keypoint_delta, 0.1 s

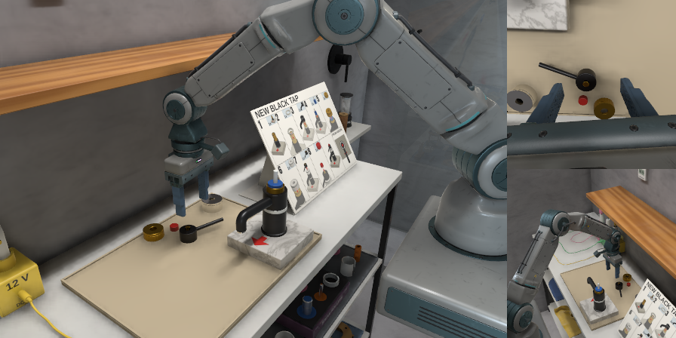R -134 451 784, 0 100 0, -49 1 -87, 73. Base. Camera 1378, 0 43 90, 100 0 0

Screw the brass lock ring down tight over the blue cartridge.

R442533516481500509513500495 B500500500
